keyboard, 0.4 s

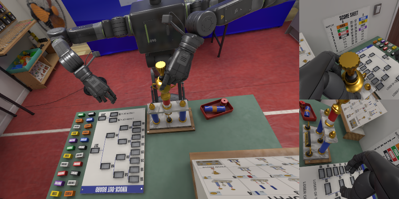R -292 509 409, 1 100 0, 76 -1 -64, 38, tips 15 20 124, 23 73 125, 6 73 125, -10 40 66, -21 39 59. L -18 403 378, -49 86 13, 26 0 97, 42, tips 15 -7 124, 15 -83 125, 6 -45 63, -10 -42 57, -22 -42 51. Base. Camera 1641, -15 80 59, 98 18 0

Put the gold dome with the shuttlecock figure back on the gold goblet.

R> x1 L> z10 thumb 0 4 0 index 0 -6 0 middle 0 1 9 ring 0 1 8 little 1 2 5
